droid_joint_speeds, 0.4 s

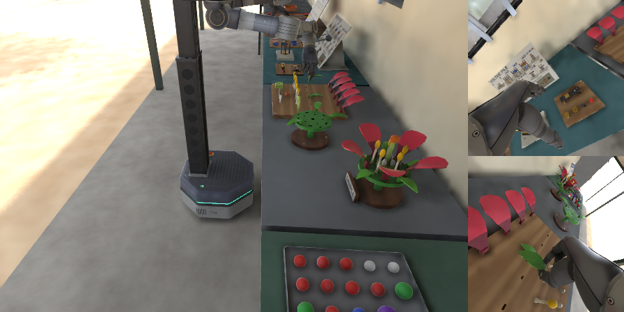R joints 3 81 -98 62 65 -110 141, 526 -91 960, -5 -1 -100, 12 -99 0, 2, tips 15 34 124, 16 58 125, 6 44 67, -9 40 58, -21 40 53. L joints -17 99 82 123 -66 -102 -102, 371 373 1111, -1 0 -100, -100 0 1, 96, tips 15 12 123, 21 -106 124, 4 -106 125, -13 -107 122, -28 -104 102. Torso joints 649. Base. Camera 272 -1591 1519, -8 81 -58, 100 9 -2

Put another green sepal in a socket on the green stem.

[0.97, 0.61, -0.41, 1.37, -0.07, 0.71, -0.70, 1.00, 0.002, 0.001, 0.001, 0.000, 0.000, 0.000, 0.000, 0.003, -0.008, -0.002, 0.004, -0.003, -0.001, 0.002, -0.003, 0.00, 0.00, 0.01, 0.00, 0.01, 0.01, 0.00, 0.00, 0.000, 0.000, 0.000, 0.000, 0.000, 0.000, 0.000, 0.000, 0.000, 0.000, 0.000, 0.000, 0.000, 0.000, 0.000, 0.002, 0.000, 0.000, 0.000]
